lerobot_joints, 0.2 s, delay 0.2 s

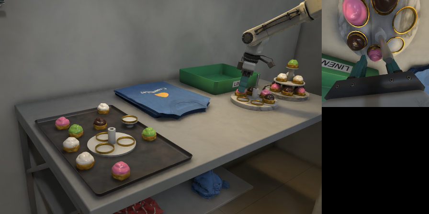R joints 93 82 -121 88 85 -51 -24, 646 -460 57, 13 5 -99, -36 93 0, 51. Torso joints 532. Base. Camera 196 719 410, 57 -74 -36, -78 -62 5
{"j1.pos": 93.1, "j2.pos": 81.6, "j3.pos": -121.4, "j4.pos": 87.6, "j5.pos": 85.2, "j6.pos": -51.3, "j7.pos": -23.6, "grip.pos": 54, "t1.pos": 531.9, "forward.pos": 0.0, "left.pos": 0.0, "turn_left.pos": 0.0}

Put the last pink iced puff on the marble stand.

{"j1.pos": 96.2, "j2.pos": 87.5, "j3.pos": -122.6, "j4.pos": 106.8, "j5.pos": 77.9, "j6.pos": -52.7, "j7.pos": -7.0, "grip.pos": 54, "t1.pos": 531.4, "forward.pos": 0.1, "left.pos": -0.2, "turn_left.pos": 0.0}
